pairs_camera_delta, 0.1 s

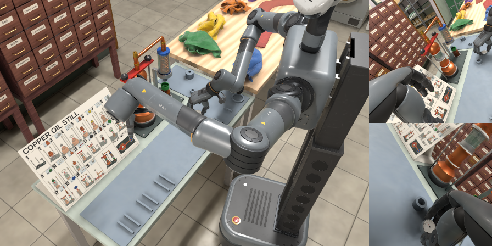R 62 -50 1568, 0 66 75, -100 -5 5, 23, tips 16 25 123, 25 66 124, 6 65 124, -13 41 60. L -185 7 1122, 0 67 74, 29 71 -64, 56, tips 17 -11 124, 27 -83 125, 6 -83 125, -13 -40 67. Base. Camera 1956, 0 -67 -74

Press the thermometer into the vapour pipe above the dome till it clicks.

R: position x=+0 y=-9 z=-10 grip=-15 thumb thumb_x=+5 thumb_y=+38 thumb_z=-16 index index_x=-2 index_y=-20 index_z=-7 middle middle_x=+0 middle_y=-20 middle_z=-9 ring ring_x=+0 ring_y=+1 ring_z=-2 | L: position x=+0 y=+0 z=+0 thumb thumb_x=+0 thumb_y=+0 thumb_z=+0 index index_x=+0 index_y=+0 index_z=+0 middle middle_x=+0 middle_y=+0 middle_z=+0 ring ring_x=+0 ring_y=+0 ring_z=-1 | base forward=+0 left=+0 turn_left=+0.0
